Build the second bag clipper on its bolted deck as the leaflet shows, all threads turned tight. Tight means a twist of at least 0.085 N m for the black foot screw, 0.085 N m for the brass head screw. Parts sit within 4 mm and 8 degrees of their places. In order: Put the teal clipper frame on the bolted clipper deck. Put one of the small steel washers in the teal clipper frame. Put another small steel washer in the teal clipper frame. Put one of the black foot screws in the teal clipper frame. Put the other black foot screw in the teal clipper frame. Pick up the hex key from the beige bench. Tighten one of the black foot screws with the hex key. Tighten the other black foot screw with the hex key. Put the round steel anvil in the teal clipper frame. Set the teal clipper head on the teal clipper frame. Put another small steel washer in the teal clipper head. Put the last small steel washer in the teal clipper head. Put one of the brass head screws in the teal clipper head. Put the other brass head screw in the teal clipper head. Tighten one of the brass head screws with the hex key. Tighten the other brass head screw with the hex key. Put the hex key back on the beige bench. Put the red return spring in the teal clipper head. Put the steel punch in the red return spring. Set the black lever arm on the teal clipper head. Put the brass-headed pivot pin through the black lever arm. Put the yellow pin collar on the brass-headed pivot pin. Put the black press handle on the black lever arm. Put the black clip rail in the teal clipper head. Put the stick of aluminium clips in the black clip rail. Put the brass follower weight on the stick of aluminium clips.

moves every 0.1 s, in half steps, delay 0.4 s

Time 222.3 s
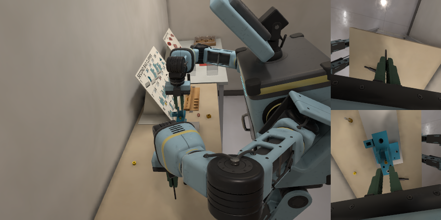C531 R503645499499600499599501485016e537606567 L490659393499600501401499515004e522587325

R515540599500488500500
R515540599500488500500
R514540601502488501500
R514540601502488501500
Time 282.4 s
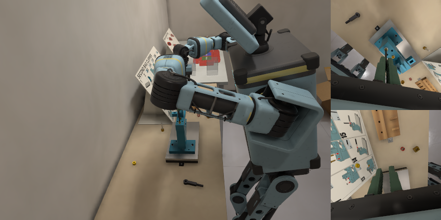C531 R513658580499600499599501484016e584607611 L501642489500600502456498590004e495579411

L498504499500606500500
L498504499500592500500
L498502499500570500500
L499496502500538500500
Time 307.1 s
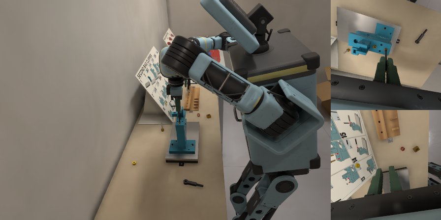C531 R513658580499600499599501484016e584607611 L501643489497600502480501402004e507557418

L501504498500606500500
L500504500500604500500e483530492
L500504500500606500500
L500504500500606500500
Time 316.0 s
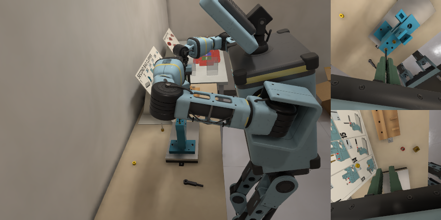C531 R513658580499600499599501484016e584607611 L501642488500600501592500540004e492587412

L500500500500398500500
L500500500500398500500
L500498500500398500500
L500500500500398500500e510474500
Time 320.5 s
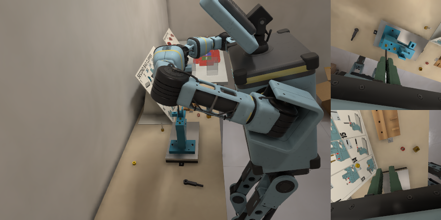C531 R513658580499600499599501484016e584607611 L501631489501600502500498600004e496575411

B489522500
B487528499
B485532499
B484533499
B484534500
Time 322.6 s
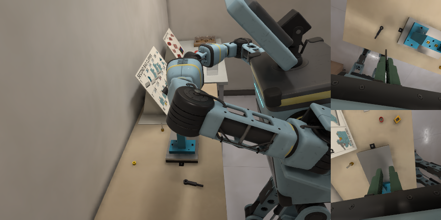C531 R525658542499600499599501483016e596607573 L513631451501600502501498600004e508575373

R486486416472500504500 L483510459539512495500
R483482397465500506500 L480510454546514495500
R480480387460500507500 L481508458542514497500
R482480388460500507500 L489506469534510498500
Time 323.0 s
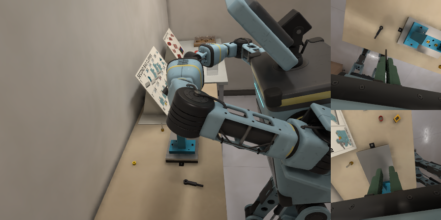C531 R525658541498600497599501483016e596607573 L512632450501600505502495600004e507576370

R482480388460498507500 L494504485518506499500
R481478390460500507500e469504494 L498502496506502499500
R479478389458500506500e468504493
R482476388458500506500 L500500500
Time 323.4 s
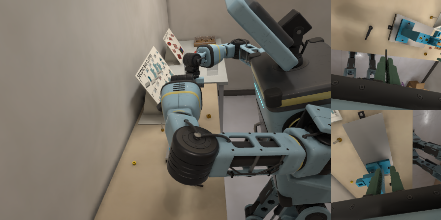C531 R522654520495596473599501483020e591608572 L508633441505594535511465593004e506587345

R482474388458500509500
R482478388458500509500
R481476390460500507500
R480474391460500507500
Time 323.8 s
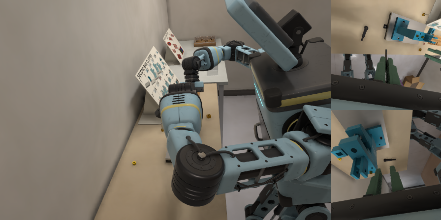C531 R518650496491584446599500483020e584609571 L508634439507590543513457589004e507591339

R481474393460500507500e451532475
R484478402462500507500e452532474
R487490428476500505500
R492506451490500503500
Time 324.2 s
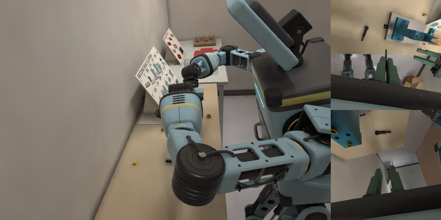C531 R514644472488564424599500484020e575614568 L508634439507590542513457589004e507591339

R495506476
hold
hold
hold
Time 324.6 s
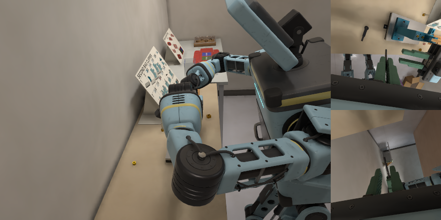C531 R511640452486543411599499484020e565621562 L508634439507590542513457589004e507591339

hold
R499504492497500500500
R499508482
R498510476
R495510476
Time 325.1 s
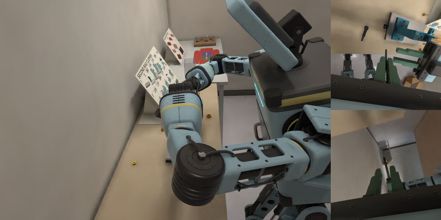C531 R510641449486542410599500484020e563621561 L508634439507590542513457589004e507591339

R496510479
R497508485
hold
R500502497
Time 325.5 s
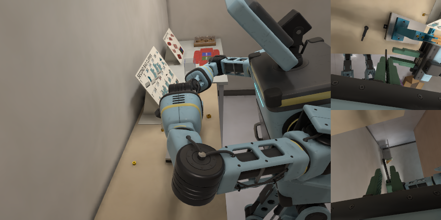C531 R510643446486541410599500484020e561623559 L508634439507590542513457589004e507591339

hold
R500500500500502500480
hold
R500500500500500500500
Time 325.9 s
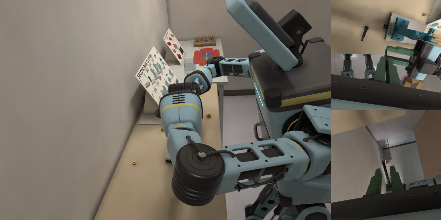C531 R509644443486541410599500484020e558623557 L508634439507590542513457589004e507591339

R500500500
hold
hold
L500500500500500500516
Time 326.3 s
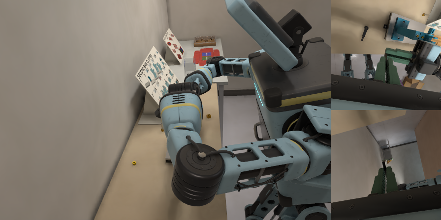C531 R509644443485541410599500483005e558623557 L508634439507590543513457589004e507591339

hold
hold
hold
hold
hold
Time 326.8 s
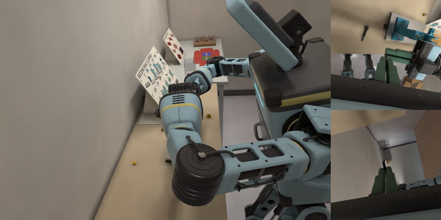C531 R509644443485541410599500484005e558623557 L508634439507590542513457589005e507591339

L499486494
L497472488500498500500
L496460479497490498500e511472486
R500504497501502498500 L494456468492478491500e515464484
R499522492511506486500 L492456451482452484500e520458480
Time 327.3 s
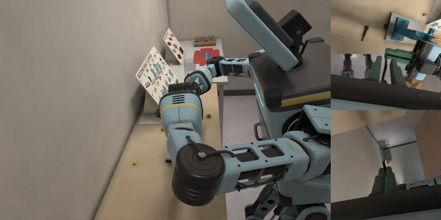C531 R509644443485541410599500484005e558623557 L508634439507590542513457589020e507591339

R496544482520514470500e460464477 L490466434474430478500e525456474
R492564474529522459500e441448462 L488496426474426478500e524470468
R493576470535528454500 L487526428478430483500e521488466
R493578470539534455500 L487538428477432487500
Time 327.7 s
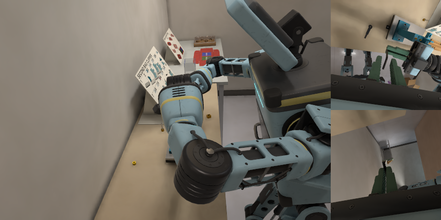C531 R509645442485542411598498483005e558623557 L507625433506592539500460592020e509586336

R493582470542540454500 L487542425477430490500
R493586467544546455500 L488546420477426490500
R492590464545552457500 L487548415478420493500
R492594464549558459500e434500372 L487548415477420497500e524500465
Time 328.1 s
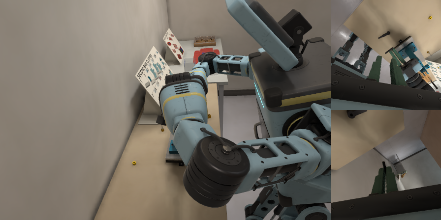C531 R508659437488565425590475463005e546614549 L504626418503597525447480582020e514580329

R492596464552564464500e442504358 L489540432480434500500e519498475
R493592467553564473500 L491526453487454500500e512500484
R495586471549558482500 L495514476493476500500
R497576475541548489500
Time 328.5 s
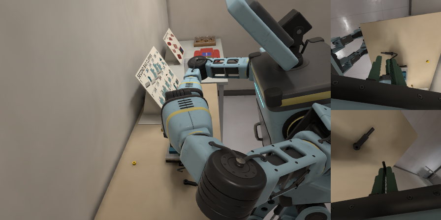C531 R506679430492589455560468426005e531612529 L502636400500600510409496542020e519581321

R498560486524528495500
R501542496507510498500 L502500501
R500522500
hold
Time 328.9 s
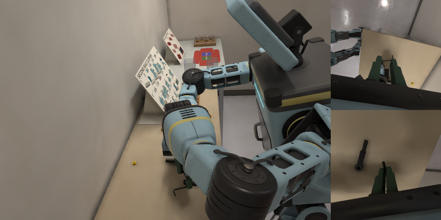C531 R504698423498600493516494401005e522615499 L500641391499600501401498514020e522581317

hold
R502502501
R502514501
R501526498498498499500
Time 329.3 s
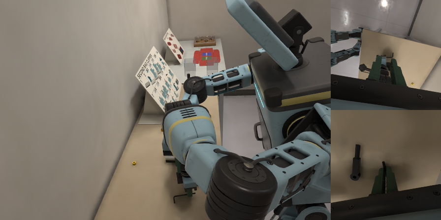C531 R504706422500600500507500400005e522621489 L500641391499600501401498514020e522581317

R501524498
R498514499
hold
R500502500
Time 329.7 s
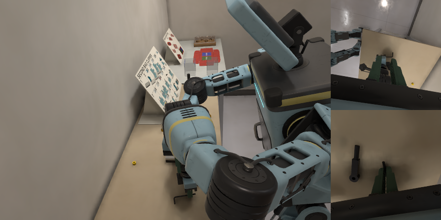C531 R504708422500600500508500400005e522621489 L500641391499600501401498514020e522581317

hold
hold
R500502500500500500511
hold
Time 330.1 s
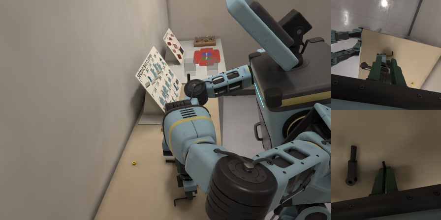C531 R504711421500600499508499400005e523624488 L500641391499600501401498514020e522581317

hold
R500502503
hold
hold
R500484503
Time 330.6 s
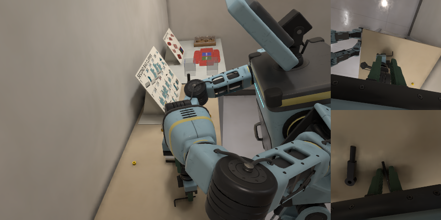C531 R504711421500600499509499400015e523624488 L500641391499600501401498514020e522581317

R504468508500502500500
R516456525500512500500
R532456550501526498500
R548458569500538500500
R555460580500544500520e509460587
R559460588501546498500e515460589
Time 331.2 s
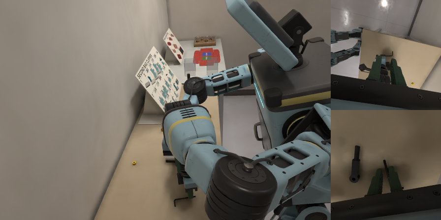C531 R505706422500600499507499400016e522622490 L500641391499600501401498514020e522581317

R559460588501546498500e521464591
R555466592501546498500e530472596
R546470598501548498500e541476599
R537478603501548498500e551480602
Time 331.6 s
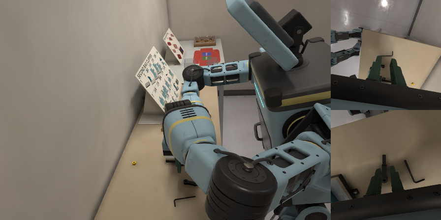C531 R515697438499600499479499402026e523614506 L500641391499600501401498514020e522581317

R530490609501548498500e563488603
R518498612501548498500e572494600
R510504613501548498500e581496595
R508508612501546498500e587498587
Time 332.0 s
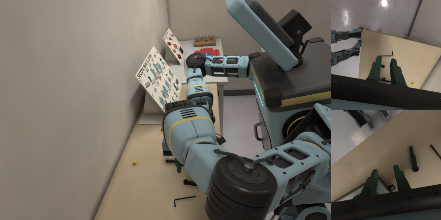C531 R525690455499600499450499413036e529607526 L500641391499600501401498514020e522581317

R505508612500544500500e593498579
R505510612501544498500
R505508612501546498500
R502506612502546501500
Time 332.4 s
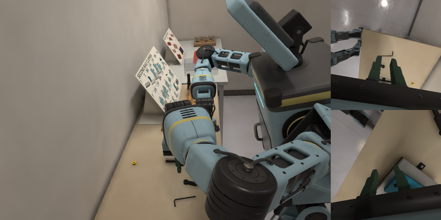C531 R530689479500600499422499437036e545605548 L500641391499600501401498514020e522581317

R505508612502546501500e597504538
R505510612501546498500e588500529
R504510614501546498500e583502523
R505510612500546500500e579506518
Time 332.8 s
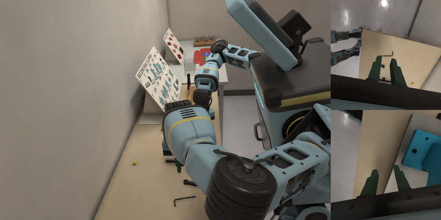C531 R531691506500600499404500471036e566606564 L500641391499600501401498514020e522581317

R506508610502546501500
R505506612503546500500
R504508614501544498500
R502508612500544500500
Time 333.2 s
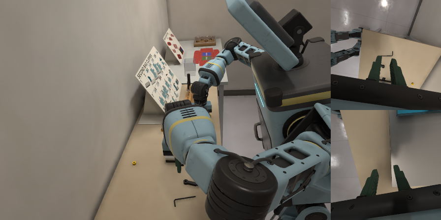C531 R532693530500600498400500505036e586606571 L500641391499600501401498514020e522581317

R505510609502544501500
R505514599502542501500
R503520585502536501500
R501530551500522500500
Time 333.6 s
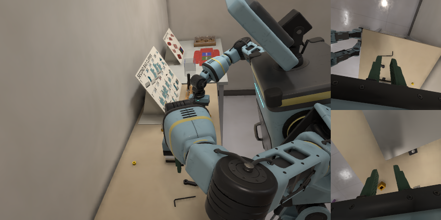C531 R532695554499600499408500538036e599608573 L500641391499600501401498514020e522581317

R500536520
R500524503
hold
hold
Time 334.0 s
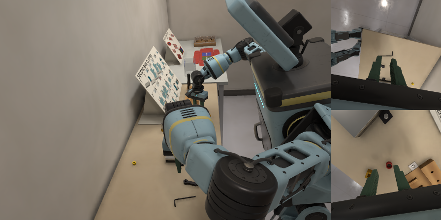C531 R533698574498600499422499563036e603609573 L500641391499600501401498514020e522581317

hold
R497518500503500500500
R496534499
R498534499
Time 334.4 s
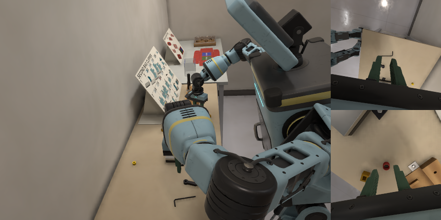C531 R533702575499600499423500564036e600610573 L500641391499600501401498514020e522581317

R500522500
R500510500
hold
hold
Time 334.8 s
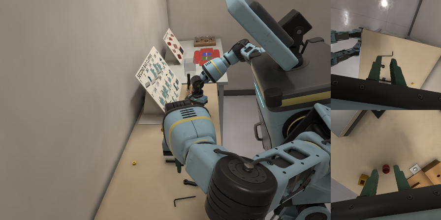C531 R533706575499600500423499564036e598610573 L500641391499600501401498514020e522581317

R500500500500500500464
hold
hold
hold
hold
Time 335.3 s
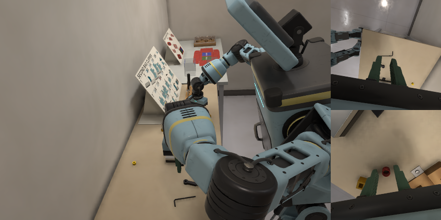C531 R533709575499600500423499564036e596611573 L500641391499600501401498514020e522581317

hold
R500484500
R498466499
R491452483500496500500
R483444462500490500500
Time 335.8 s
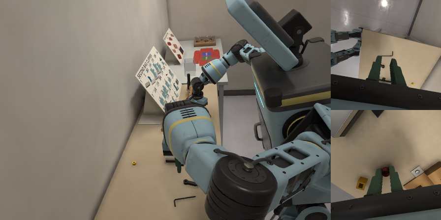C531 R533709575499600500423499564017e597611573 L500641391499600501401498514020e522581317

R474436442500486500500
R467432427500482500500
R464432422498480499500
R464432422498480499500
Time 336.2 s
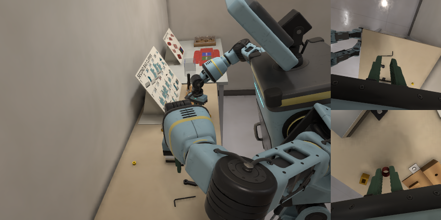C531 R532703574499600500422499563017e599610573 L500641391499600501401498514020e522581317

R464432422500482500500e456478495
R467432422500482500500
R465430421498480499500
R465432421498480499500 L500500500
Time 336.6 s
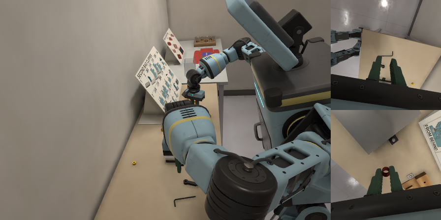C531 R526688559498600500415499553017e597608573 L500641391499600501401498514020e522581317

R464432422500482500500
R464432422500482500500
R464430422500482500500e438458476
R465434423498480499500
